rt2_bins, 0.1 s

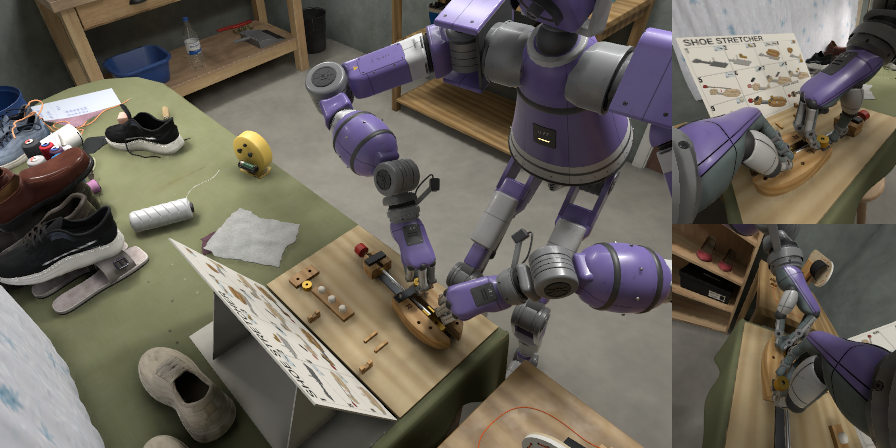R 439 -45 801, 2 1 -100, 55 83 2, 22, tips 14 28 124, 23 65 125, 5 65 126, -10 42 57. L 458 33 802, -11 -48 -87, -88 45 -14, 0, tips 15 -41 124, 22 -51 126, 4 -49 125, -11 -47 119. Base. Camera 1008 325 1595, -50 -53 -68, -67 74 -8

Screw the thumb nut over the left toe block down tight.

0 128 127 128 128 128 154 193 128 128 129 128 129 128 129 128 128 128 128 129 128 128 128 128 128 128 255 128 128 128 128 128 128 128 128 128 128 128 128 128 128 128
